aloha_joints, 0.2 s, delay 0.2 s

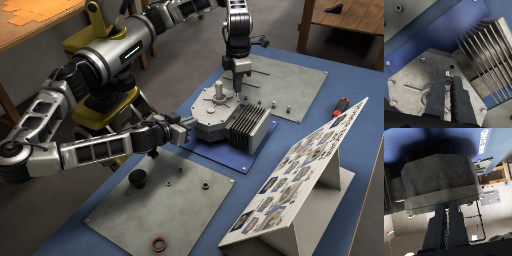R joints 94 71 -107 126 -36 25 112, 378 -89 934, 18 91 -37, -98 20 0, 5. L joints 113 21 -99 85 -68 92 102, 460 63 985, -1 1 -100, 63 -78 -1, 9. Torso joints 314. Base. Camera 770 -687 1577, -40 61 -68, 87 49 -7
[1.973, 0.363, -1.721, 1.481, -1.195, 1.613, 1.772, 0.08, 1.643, 1.247, -1.861, 2.203, -0.623, 0.438, 1.960, 0.05, 0.314, 0.000, 0.000, 0.000]

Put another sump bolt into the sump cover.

[2.012, 0.125, -1.755, 1.372, -1.111, 1.549, 2.340, 0.00, 1.636, 1.237, -1.863, 2.201, -0.623, 0.430, 1.957, 0.07, 0.315, 0.000, 0.000, 0.000]
